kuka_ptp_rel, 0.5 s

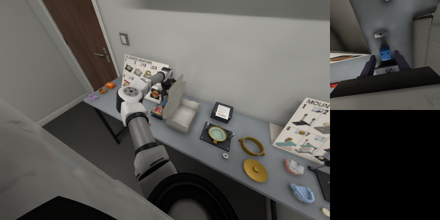R joints -60 97 107 64 76 78 0, 802 321 60, -1 1 -100, -3 -100 -1, 52. Torso joints 676. Base. Head 28 47. Camera 241 37 627, 60 32 -73, 46 -89 0

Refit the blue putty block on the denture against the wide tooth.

PTP_REL {A1 0.41, A2 -2.04, A3 1.13, A4 -0.38, A5 1.20, A6 -1.89, A7 0.30}
